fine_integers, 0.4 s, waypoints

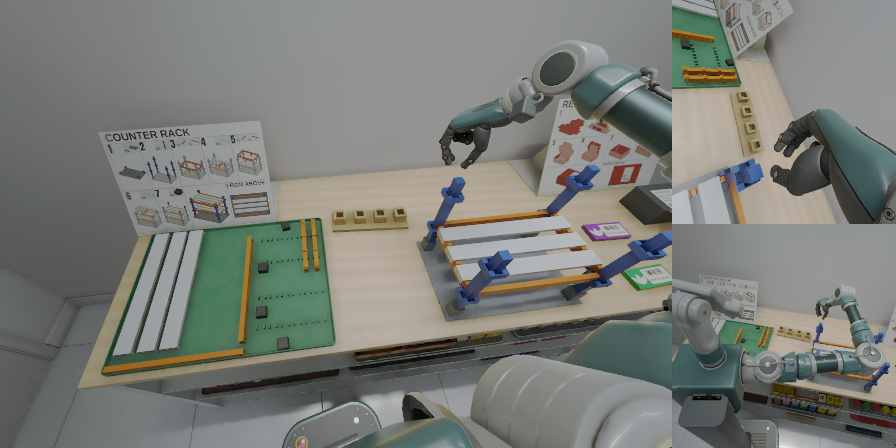R 477 -435 1165, -7 -4 -100, 87 49 -8, 17, tips 15 31 124, 24 63 125, 6 63 125, -10 40 66, -22 39 60. Base. Head -19 52. Camera 122 -32 1535, 58 -20 -79, -32 -95 0
47651,-43463,116484,-15567,-26769,1021,1715,1491,3082,12414,2358,6255,12546,591,6338,12492,-987,4008,6631,-2172,3886,5956,0,0,0,-3308,9051

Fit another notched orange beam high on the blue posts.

53160,-31172,109549,-9333,-29565,1762,1759,1526,2999,12405,2355,6302,12596,589,6348,12490,-989,4013,6648,-2136,3840,5965,1,5,1,-3312,9046
